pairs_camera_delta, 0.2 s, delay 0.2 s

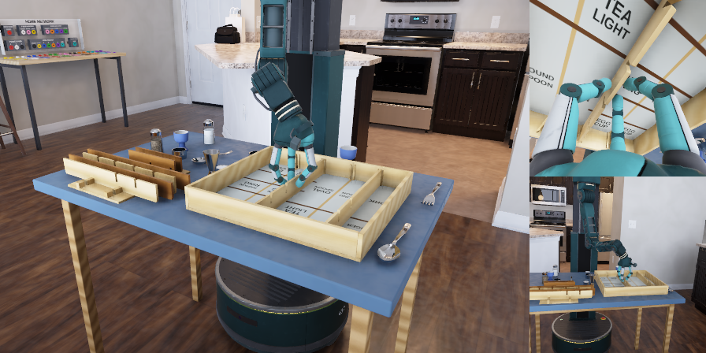R 66 7 1001, -1 93 38, -85 -21 48, 23, tips 0 -20 152, 17 10 152, -17 10 152. Base. Camera 415, 1 -93 -36

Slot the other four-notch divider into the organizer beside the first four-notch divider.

position x=+0 y=-17 z=-7 grip=-1 thumb thumb_x=+0 thumb_y=+1 thumb_z=+0 index index_x=+0 index_y=+0 index_z=+0 middle middle_x=+0 middle_y=+1 middle_z=+0
